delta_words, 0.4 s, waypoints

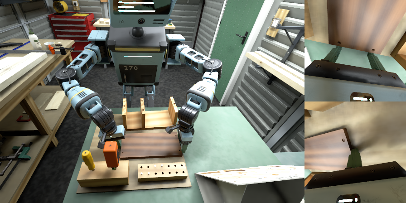R -138 636 429, 23 97 2, -97 23 -6, 0. L 181 637 454, 2 100 1, -7 -1 100, 80. Base. Camera 1461, 3 63 78, 100 -4 0

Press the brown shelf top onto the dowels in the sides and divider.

R right 11 up 37 away 1 tipaway 1 ccw 1 tipright 21 open 1 L left 14 up 41 tipleft 2 B500500500
